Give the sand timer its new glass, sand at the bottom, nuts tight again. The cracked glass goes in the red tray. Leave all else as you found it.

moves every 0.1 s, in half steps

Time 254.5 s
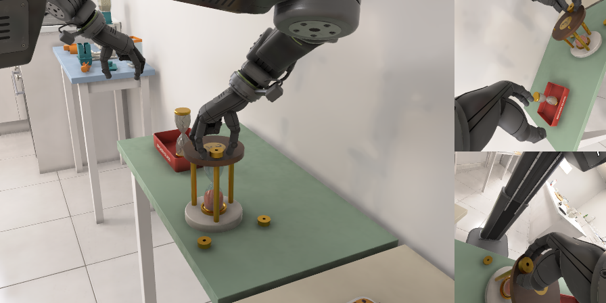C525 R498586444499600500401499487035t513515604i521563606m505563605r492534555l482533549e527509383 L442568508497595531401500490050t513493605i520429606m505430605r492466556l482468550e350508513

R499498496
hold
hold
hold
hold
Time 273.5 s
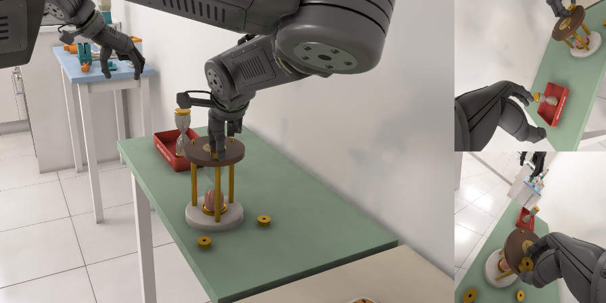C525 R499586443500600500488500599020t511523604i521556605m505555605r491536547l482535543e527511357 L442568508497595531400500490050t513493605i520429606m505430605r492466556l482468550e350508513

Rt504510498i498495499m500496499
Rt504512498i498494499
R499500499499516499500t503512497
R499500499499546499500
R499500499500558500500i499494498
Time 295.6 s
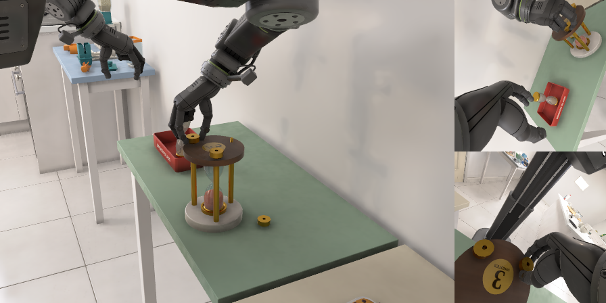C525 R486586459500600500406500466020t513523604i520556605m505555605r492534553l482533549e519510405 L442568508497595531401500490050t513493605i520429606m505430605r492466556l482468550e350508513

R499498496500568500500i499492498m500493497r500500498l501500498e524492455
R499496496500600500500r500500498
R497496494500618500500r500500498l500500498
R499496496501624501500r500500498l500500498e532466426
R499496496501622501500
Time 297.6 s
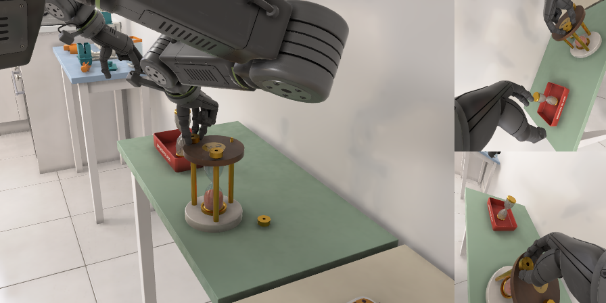C525 R486586459500600501546500589020t513523605i520556605m505555605r492536547l482535543e522526379 L442568508497595531400500490050t513493605i520429606m505430605r492466556l482468550e350508513

hold
hold
R500498497499500499500
hold
hold
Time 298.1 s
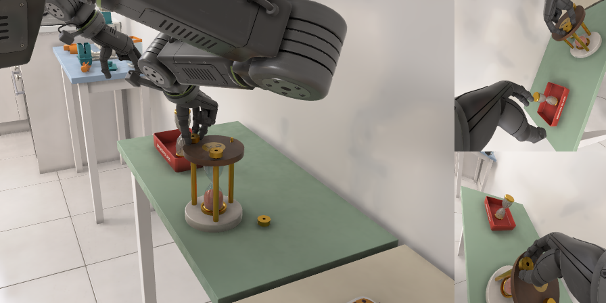C525 R486586459500600500547500588020t513523605i520556605m505555605r492536547l482535543e522525380 L442568508497595531400500490050t513493605i520429606m505430605r492466556l482468550e350508513

hold
R499498499t501508498i499496499m500497499
R500498500500492500500t500499500i500499500m500499500
R500498500500464500500i500501500m500501500
R501498499500430500500t500499500i500502500m500502500
R501498499500400500500t500499500i500503500m500503500e527432477
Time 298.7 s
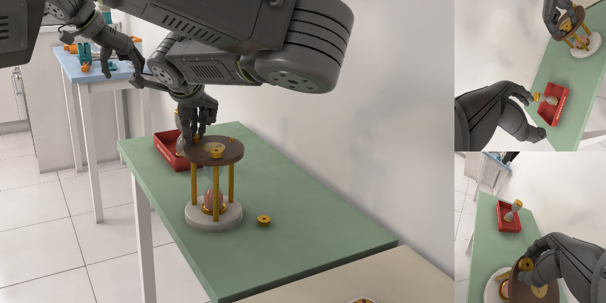C525 R486586459500600499526500597024t513520605i520557605m505557605r492536547l482535543e523523379 L442568508497595531400500490050t513493605i520429606m505430605r492466556l482468550e350508513

R501498499499384501500t500498500i500503500m500503500
R500498497500386503500t500494500i500506500m500506500r500500501l500500501
R500498497501396501500t500495500i500504500r500498505l500499505
R499496499503414503500t500497499e506400561
R500496500503426500500r500499503l500499502e499428557
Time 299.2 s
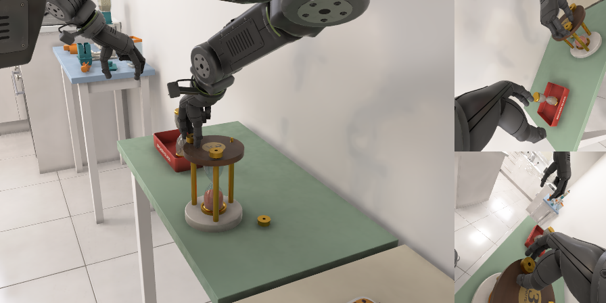C525 R485586459500600499453501588035t513515605i520563605m505563605r492534552l482534547e528504383 L442568508497595531401500490050t513493605i520429606m505430605r492466556l482468550e350508513

R503496500501430499500r500500502l500500501e496472534
R501496499500424500500l500500501
R497496497499404501500r500500502
R494496497500384503500r500500503l501499502
R493496498501372504500e475552557
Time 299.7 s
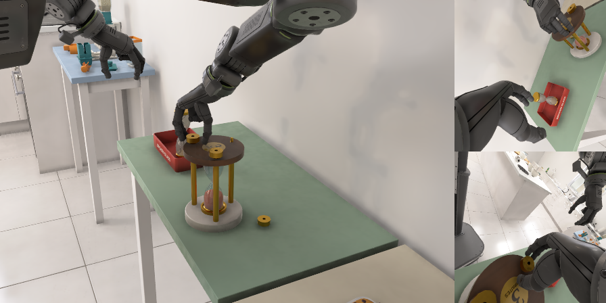C525 R486586459502600499410502543035t513515604i520563605m505563605r492534555l482533549e526506388 L442568508497595531401500490050t513493605i520429606m505430605r492466556l482468550e350508513

R494496500501368504500
R496498501500374503500e461512595
R497498500500386503500e459496594
R499498499500422500500
R500498497500458500500
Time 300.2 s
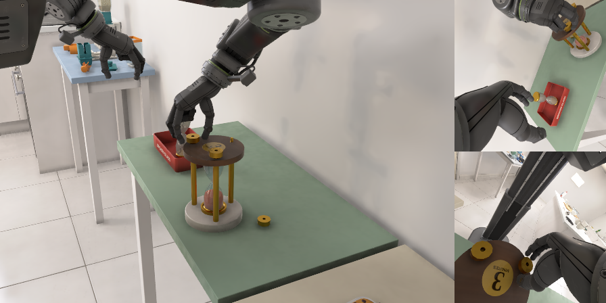C525 R485585460499600500405499468035t513515604i520563605m505563605r492534556l482532550e520510404 L442568508497595531401500490050t513493605i520429606m505430605r492466556l482468550e350508513

hold
hold
hold
hold
hold
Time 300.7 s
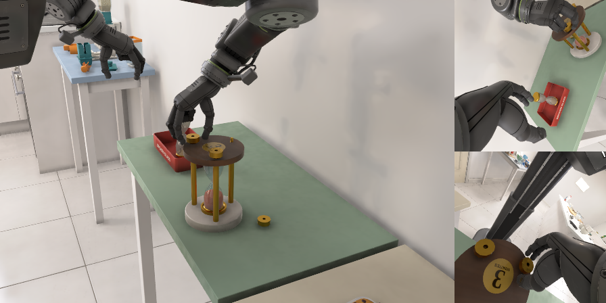C525 R486585459500600500407500464035t513515604i520563605m505563605r492534556l482532550e519509406 L442568508497595531400500490050t513493605i520429606m505430605r492466556l482468550e350508513

Rt500502500i500497500m500498500
Rt500508500i500494500m500492500
R499500496500502500500t500511500m500490500
Ri500494500m500495500
R500500497500504500500t500499500i500498500m500500499
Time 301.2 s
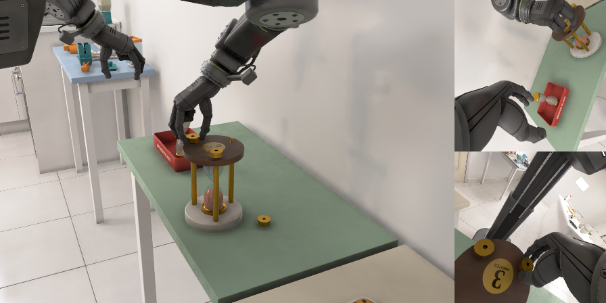C525 R486586459500600500406500465022t512522605i520556606m505556605r492534556l482532550e519509406 L442568508497595531400500490050t513493605i520429606m505430605r492466556l482468550e350508513

Rt501505499i499497499m500498499r500500499
R500500497500504500500t501511497i499495498m500495498r500500497l500500498
R500498497500508500500t501510497
R499498496500536500500t501511498i499494499m500494499r500500497l501500498
R499498496501568499500l501500498e525492451
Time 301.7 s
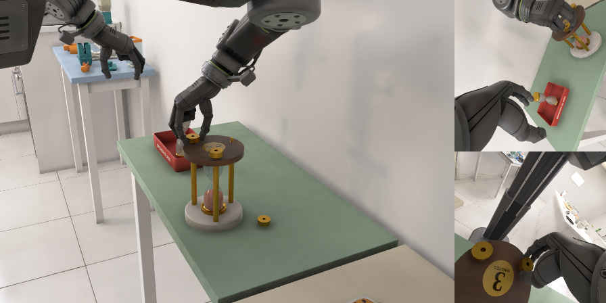C525 R486586460500600500403500476021t512522604i520556605m505555605r492534552l483532548e519509404 L442568508497595531400500490050t513493605i520429606m505430605r492466556l482468550e350508513

R499498496501600499500r500500498
R500496494501618499500t502511497r499500498l500500498e536474422
R500498494501624501500t502513496i499494498r499500498l500500498
R500498494501622501500t503515496i499493498m499493497r500500498e524446447
R499498496501608501500t503516495i499492497r500501498l500501498e515440472
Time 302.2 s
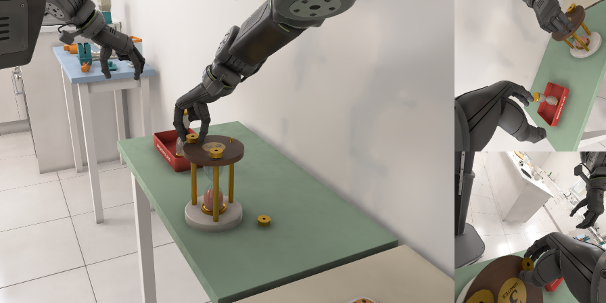C525 R486586459501600499416502554020t512523604i520556605m505555605r492533549l482533545e526504390 L442568508497595531401500490050t513493605i520429606m505430605r492466556l482468550e350508513

R500498497501592501500i499492498m500492497e506438497
R500500497503574503500e502468493
R500498497503560503500t502514496r500501499l500501499e506508472
R500498497501556501500
R501498499501556501500t501510497i499494498m500495498r500501499
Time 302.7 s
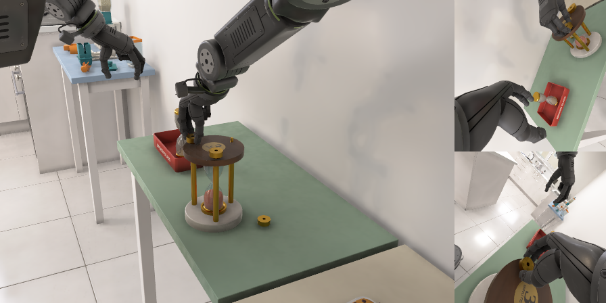C525 R486586459500600499452501588020t513523604i520556605m505555605r492535548l482534543e527500386 L442568508497595531400500490050t513493605i520429606m505430605r492466556l482468550e350508513

R501498499500562500500t502512497m500494498l500501500
R501498499501572499500t502513496i498492498m499493497r500501499
R500498497501588499500t502515496m499492497
R500498497501604499500e478588482
R499498499501612499500e474576511
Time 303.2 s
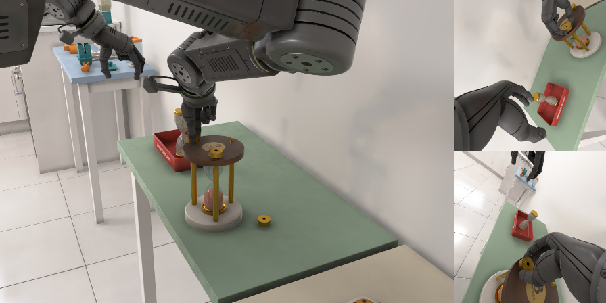C525 R486586459500600499508501600020t513523604i520556606m505555605r492536547l482535543e526517377 L442568508497595531401500490050t513493605i520429606m505430605r492466556l482468550e350508513

R499498499501606499500e474560533
R499498499501576499500
R499500499501542499500
hold
hold
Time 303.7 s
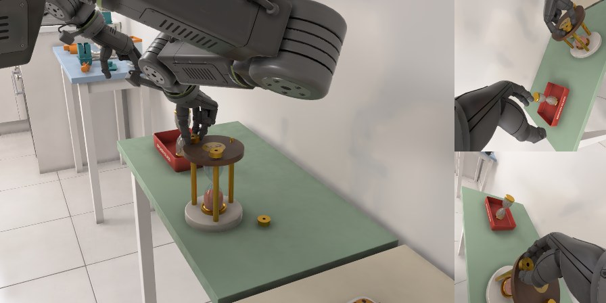C525 R486586459500600500547500588020t513522604i520555605m505554605r492536547l482535543e522525381 L442568508497595531400500490050t513493605i520429606m505430605r492466556l482468550e350508513

Rt502513496i499494498m500495498
Rt501511497i500495498m500496498
Rt501506498i500497499m500498499
R500498497500498500500t500501500i500500501m500499500
R501498499500478500500t500499500i499501500m500501500
R501496499500446500500t500499500i499502500m500502500
R501498499500414500500t500498500i500502500m500502500e526442475
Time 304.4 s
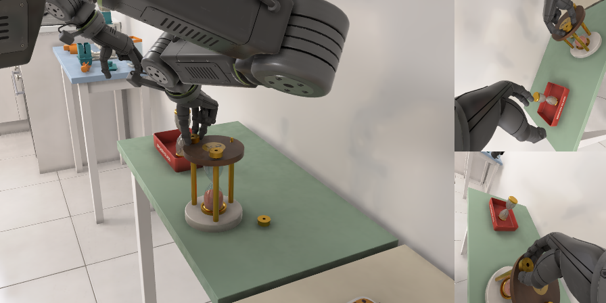C525 R486586459500600499538501593024t513520604i519557605m505556605r492536547l482535543e523523380 L442568508497595531400500490050t513493605i520429606m505430605r492466556l482468550e350508513

R503498497500390500500t500498500i500503500m500503500
R502498496500384500500t500494500i500506500m500506500r500499503l500499502
R500498497501390501500t500496500i500505500e519392537
R499496499503406503500t500498500r500498504l500498504e508390561
R500496500501422501500m501502500r500499504l500500503e500404566
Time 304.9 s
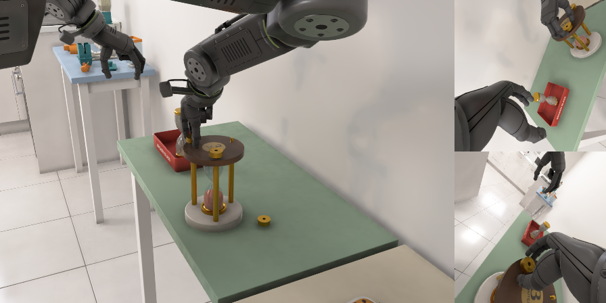C525 R485586459500600499463501593035t512515604i520563606m505562605r492535550l482534545e528505382 L442568508497595531401500490050t513493605i520429606m505430605r492466556l482468550e350508513

R503496500500430500500l500500503e496444548
R501496499500430500500r500501503
R499496499500420500500r500500503l501499502
R494496497500398503500l501499502
R494496497501380504500e481564535
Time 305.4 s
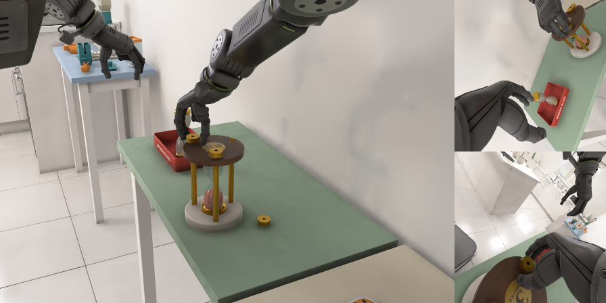C525 R486586459502600499420502560035t513515604i520563606m506563605r492534555l482533549e527504388 L442568508497595531400500490050t513493605i520429606m505430605r492466556l482468550e350508513

R496496498501370504500
R497496500501370504500e464528587
R497498500500376503500e459510594
R496500498500400503500
R497500497500436500500
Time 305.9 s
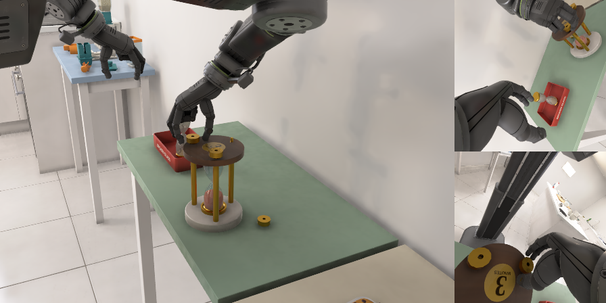C525 R486586459499600500403499477035t513515604i520563606m506563605r492534556l482533550e520510402 L442568508497595531401500490050t513493605i520429606m505430605r492466556l482468550e350508513

hold
R502498496
hold
hold
hold
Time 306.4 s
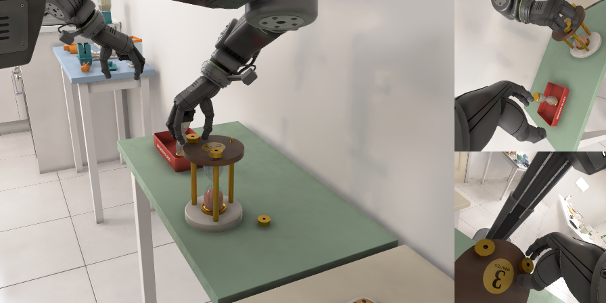C525 R486586459500600500406500465035t513515604i520563606m506563605r492534556l482533550e519510405 L442568508497595531400500490050t513493605i520429606m505430605r492466556l482468550e350508513

hold
Rt500505500i500494500m500495500
R500500497500502500500t500511500i500489500m500490500
Rt500504500i500498500m500498500
R500500497500504500500t501509498i500496499m499496499r500500498l500500499
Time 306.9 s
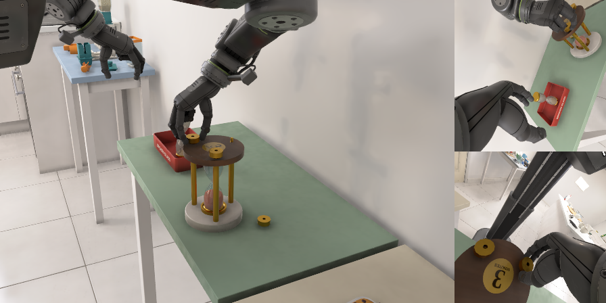C525 R486586459500600500406500465023t512521605i520557606m506557605r492534556l482533550e519510405 L442568508497595531400500490050t513493605i520429606m505430605r492466556l482468550e350508513

Rt501514496i499493498m499494498l500500498
R499498496500504500500t501516495i499492497m500493497r500500497
Ri499492498m500493498l501500498
R497498497500510500500t501516496i499492498r500500498l501500498
R497496497501540499500r500500498e515496472
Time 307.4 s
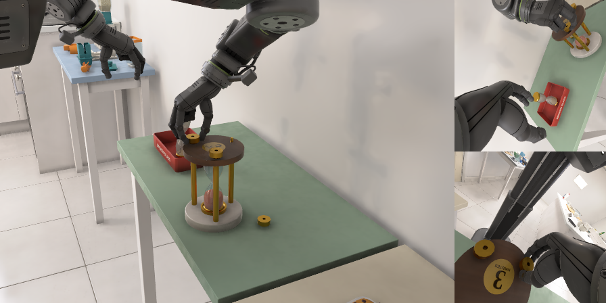C525 R486586459500600500405500468020t513523604i520556605m505556605r492534552l483533547e519510404 L442568508497595531400500490050t513493605i520429606m505430605r492466556l482468550e350508513

R497496497501576499500r500500498l500500498
R499496496501610499500e537480420
R499496496501628501500t502516495r499500498l500500498
R499498496501632501500e530456433
R500498497501626501500t503516495r500501498l500501499
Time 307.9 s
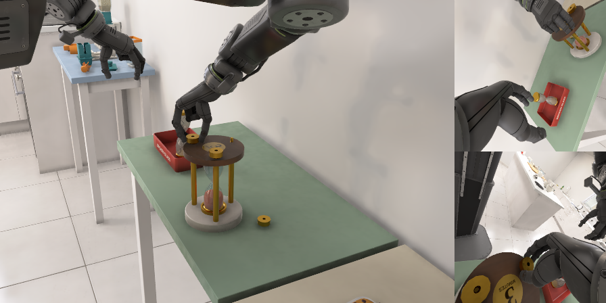C525 R486586459501600499407502538020t511523604i520556605m505556605r492534549l482533545e526506391 L442568508497595531400500490050t513493605i520429606m505430605r492466556l482468550e350508513

R499498499501608501500e510432488
R500498500503588503500e504446499
R499498499503572503500e505492482
R499498499503566503500t503515495m500493497r499501499l500501499
R500498500501568501500
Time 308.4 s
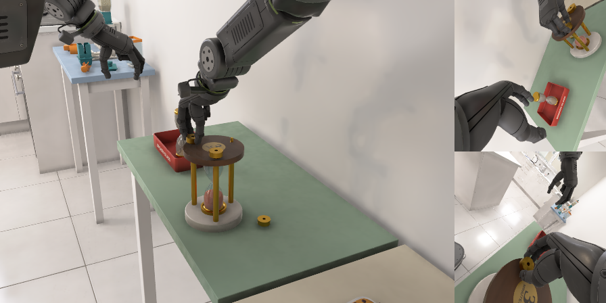C525 R486586459500600499449501586020t512524604i520556605m505556605r492535548l482534544e527499386 L442568508497595531400500490050t513493605i520429606m505430605r492466556l482468550e350508513

R503496500501574499500
R503496500501590499500
R500496500501606499500e479596473
R500498500501618499500
R500498500503618497500e471572528
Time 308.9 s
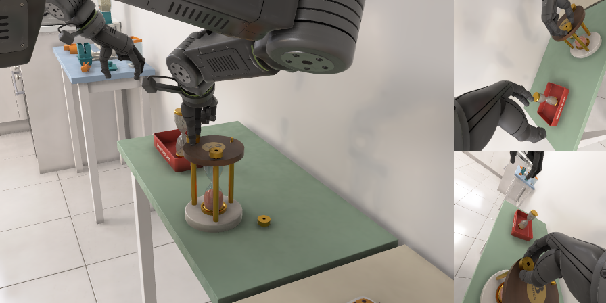C525 R486586459499600499510501600020t512523604i520556605m505556605r491536547l482535543e525518377 L442568508497595531401500490050t513493605i520429606m505430605r492466556l482468550e350508513

R500498500504588499500
R500498500503550497500
R500498500501520499500
hold
hold
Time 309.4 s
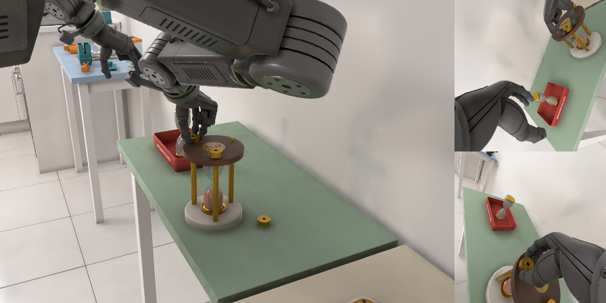C525 R486586459500600500547500588020t512523604i520556605m505555605r491536547l482535543e522525381 L442568508497595531400500490050t513493605i520429606m505430605r492466556l482468550e350508513

hold
Rt502509498i499496499m500497499
R501498501500494500500t500501500i500499500m500499500
R501496501500464500500t500499500i500501500m500501500
R503496500500430500500t500499500i500502500m500502500e522452479
R503498497499398499500t500500499i500503500m500503500
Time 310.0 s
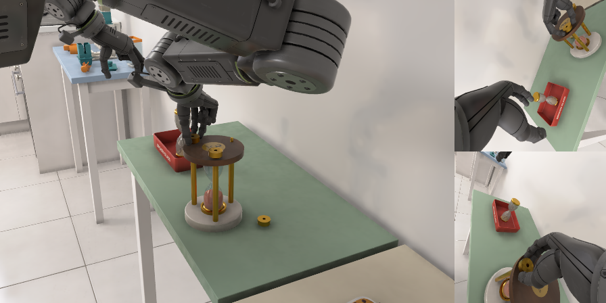C525 R486586460500600500532500595024t512520605i520557605m505557605r491536547l482535543e524522379 L442568508497595531400500490050t513493605i520429606m505430605r492466556l482468550e350508513

R502500496499382501500t500499499i500503500m500503500
R500500497499386501500t500496500i500505500m500505500r500499502l500499502e522398526
R500498497501400501500r500499503l500499503
R499496499501416501500i500503500l500499502e503394567
R500496497501428501500r500499505l501499504e496414562
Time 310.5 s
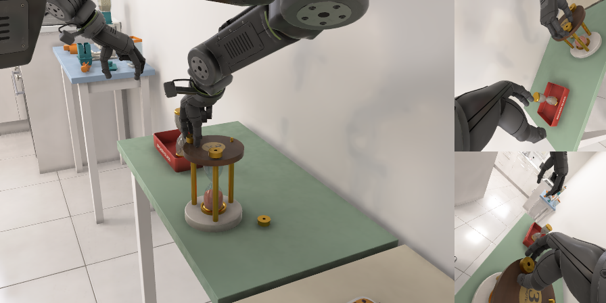C525 R486586459500600499458501591034t512516604i520562605m505562605r491534550l482534546e528503384 L442568508497595531401500490050t513493605i520429606m505430605r492466556l482468550e350508513

R501496499501434501500e495462538
R501496499503432500500r500500504l501500503
R497496497500414500500r500500502
R494496497500392503500m500501500l500500501
R494496497500376503500e478562543
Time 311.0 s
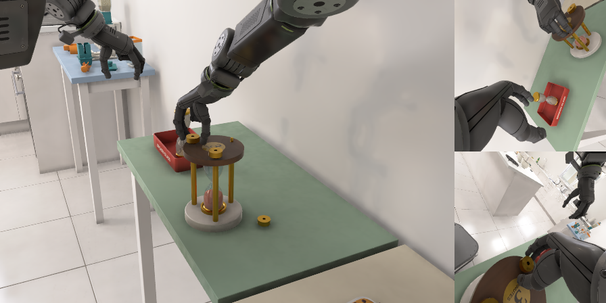C525 R486586459502600499417502555035t512516604i520563605m505563605r491534555l482533549e526505388 L442568508497595531400500490050t513493605i520429606m505430605r492466556l482468550e350508513

R496496498501368504500
R497498500500372503500e461520592
R497500500500382503500
R499500499500414500500e467498570
hold
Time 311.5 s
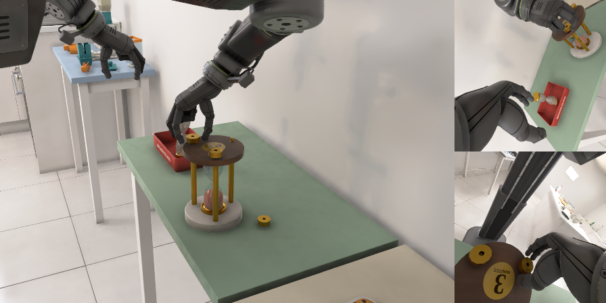C525 R485586460499600500404499474035t512516604i520563605m505563605r491534555l482533550e520510403 L442568508497595531401500490050t513493605i520429606m505430605r492466556l482468550e350508513

R502498496500480497500
hold
hold
R500500497500500500500
hold
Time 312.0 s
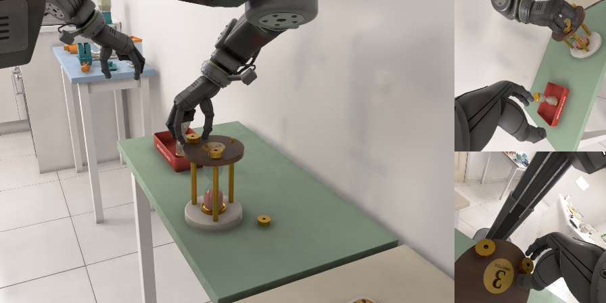C525 R486586459500600500406500465035t512516604i520563605m505563605r491534555l482533550e519510406 L442568508497595531400500490050t513493605i520429606m505430605r492466556l482468550e350508513

hold
R499500499t500505500i500495500m500496500
R499500499500502500500t500510500i500490500m500491500
Rt500503500i500499500m500499500
R499498499500504500500t501508498i499496499m500497499r500500499l500500499
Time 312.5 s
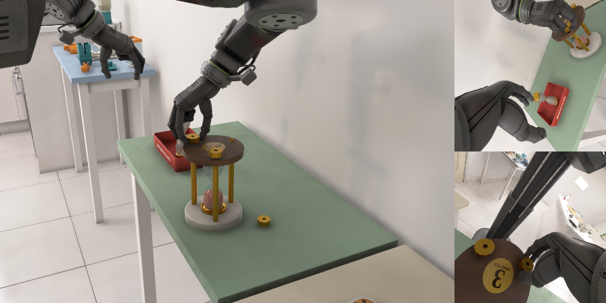C525 R486586460500600500406500466024t512521605i520557606m505558605r491534555l482533550e519510406 L442568508497595531400500490050t513493605i520429606m505430605r492466556l482468550e350508513

Rt501513496i499494498m500495498r500500497l501500498
R499498496500504500500t502516495i499492498m500493498
Rt501514496r500500498l501500498
R499498496501508499500t501515496i499492498m500495499r500500498l500500498
R499498496501536499500t502515496r500500498
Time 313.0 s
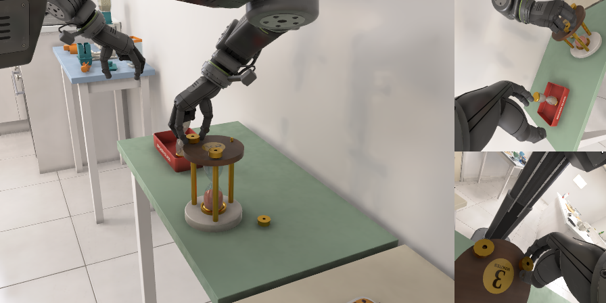C525 R486586460500600500405500468020t512523604i520557605m505556604r492534552l482533547e519510405 L442568508497595531400500490050t513493605i520429606m505430605r492466556l482468550e350508513

R499498496501568499500r500500498l500500498e525494451
R499498496500598500500r500500498
R499496496501616501500t503514496i499494498m500497498r500500498l501501498e534478423
R499496496501622501500t503515495i499493498m500496498r500501498
R497496494501622501500l500501499e524444450
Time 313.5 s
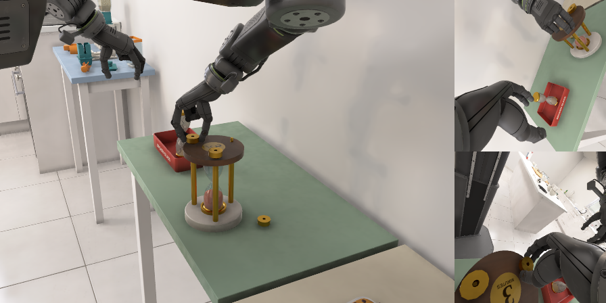C525 R486586460501600499405501532020t511523604i520556605m505556604r492534549l482534544e525507392 L442568508497595531400500490050t513493605i520429606m505430605r492466556l482468550e350508513

R497498497501606501500r500501499l500501499
R499498499501590501500t504514496r500501499e506432500
R499498499501572501500e501458501
R499498499501560501500e505506479
R499498499503556503500
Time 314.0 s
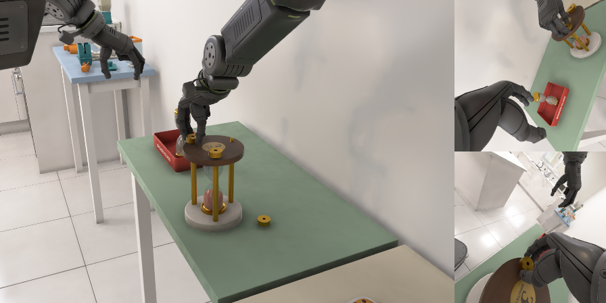C525 R486586460501600499442501582020t512523604i520556605m505556604r492535548l482535543e527497389 L442568508497595531400500490050t513493605i520429606m505430605r492466556l482468550e350508513

R501498499501556501500
R501496499503564500500
R500496500501572499500
R500498500501588499500e485586464
R500498500501602499500
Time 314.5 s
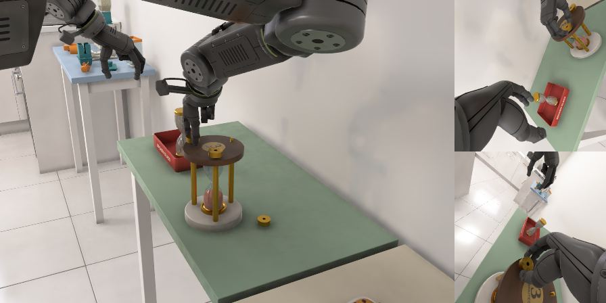C525 R486586459500600499484501599020t512523604i520556605m505556604r492535548l482535543e527513378 L442568508497595531400500490050t513493605i520429606m505430605r492466556l482468550e350508513

R499498501501610499500e474576508
R499498501501604499500e474562530
R499498501501576499500
hold
Rt504515496r499501499
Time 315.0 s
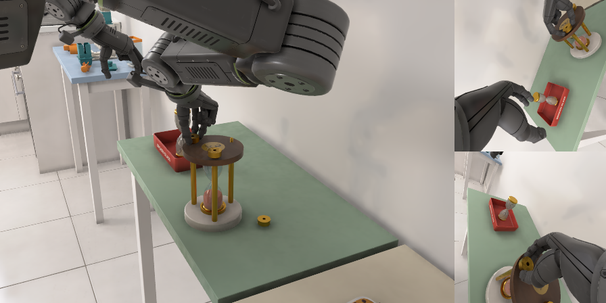C525 R486586460499600500544500590020t512523604i520556605m505556604r492535548l482535543e523524381 L442568508497595531400500490050t513493605i520429606m505430605r492466556l482468550e350508513

hold
hold
R500498500t503512497i499494499m499497499
R500498500500492500500t501504499i500498500m500499500
R501498501500464500500t500499500i500501500m500501500
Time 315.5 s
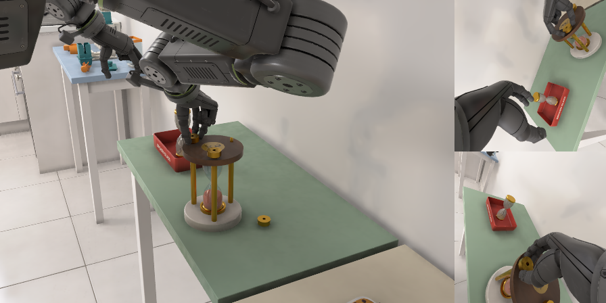C525 R486586460500600500545500589021t513523604i520557605m505556604r491536547l482535543e522524381 L442568508497595531400500490050t513493605i520429606m505430605r492466556l482468550e350508513

R501496501500430500500t500499500e520452481
R503498500499400499500t500499500i500502500m500502500
R501498499500384500500t499499500i500503500m500503500e527408502
R503498497501388501500t499496500i500505500m500505501r500500501l500500501
R500498497501400501500t500495500l500499503
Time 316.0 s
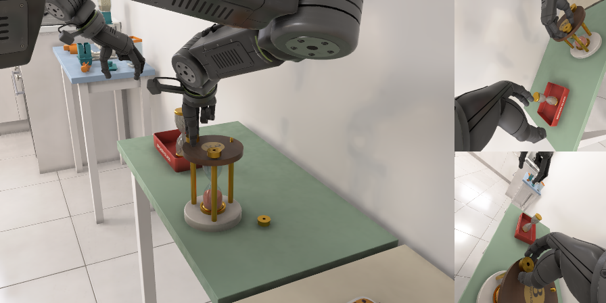C525 R486586460500600499483501598028t512519605i520560605m505559604r491536547l482535543e527511380 L442568508497595531401500490050t513493605i520429606m505430605r492466556l482468550e350508513

R500496497501418501500t500497500m500503501r500499505e500396569
R501496499500430500500r500499503l500499504e493416568
R503496500501436499500m500501500r501498504
R501496499501436499500m500501500r500498503l501499503
R497496497501420501500
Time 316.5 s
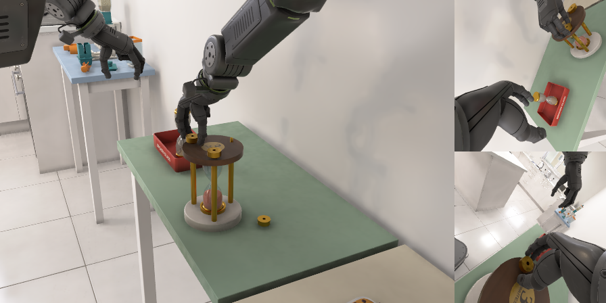C525 R486586460501600499435501576034t512516604i520563605m505563605r492533553l482533548e527497390 L442568508497595531401500490050t513493605i520429606m505430605r492466556l482468550e350508513

R496496496500398503500r500500502
R496496496500380503500l500500501
R496498498501370504500e470548564
R496498498500372503500r500501501e462522591
R496500501500380503500
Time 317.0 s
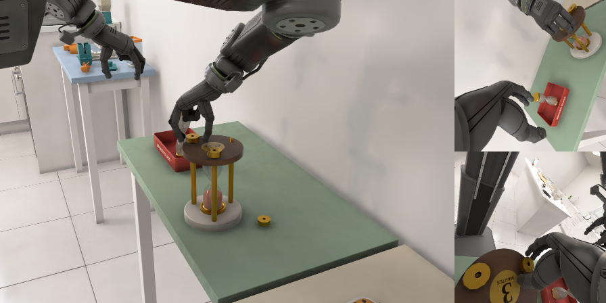C525 R486586460500600500400500506034t512516604i520563605m505563605r492533555l482533550e523510397 L442568508497595531401500490050t513493605i520429606m505430605r492466556l482468550e350508513

R497498500500410500500
R499500499500448500500
hold
hold
hold
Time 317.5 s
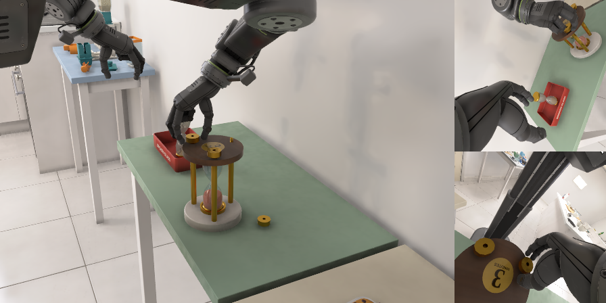C525 R485586460499600500405499467034t512516604i520563605m505563605r492534556l482533550e519511405 L442568508497595531401500490050t513493605i520429606m505430605r492466556l482468550e350508513

hold
hold
Rt500501500i500499500m500499500
R499498496500502500500t500507500i500494500m500494500
Rt500508500i500492500m500492500
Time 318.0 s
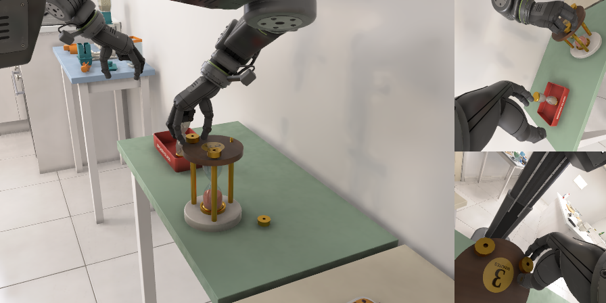C525 R485586460500600500405500467030t512518605i520561605m505561605r492534556l482533550e519511405 L442568508497595531400500490050t513493605i520429606m505430605r492466556l482468550e350508513

R500498494500504500500t501505499i499498500m500498500r500500499
Rt501510497i499496499m500497498r500500498l500500498
R500500497500504500500t502516495i499494498m500494497r500500497l501500498e500494503
Rl501500498
R497498497501510499500i499494498r500500498l501501498
